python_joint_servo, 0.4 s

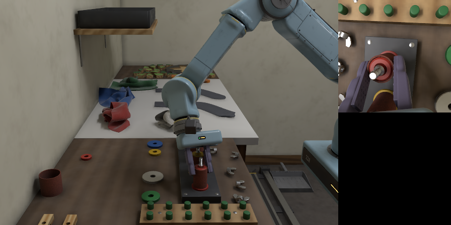R joints -3 44 12 96 21 56 46, 569 205 66, -14 55 -83, 97 25 0, 31. Torso joints 468. Base. Camera 635 910 444, -1 -95 -32, -100 1 0
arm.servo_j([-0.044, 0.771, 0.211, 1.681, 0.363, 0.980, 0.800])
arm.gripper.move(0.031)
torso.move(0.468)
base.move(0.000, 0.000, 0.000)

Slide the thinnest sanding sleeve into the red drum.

arm.servo_j([-0.051, 0.786, 0.207, 1.675, 0.357, 0.973, 0.799])
arm.gripper.move(0.022)
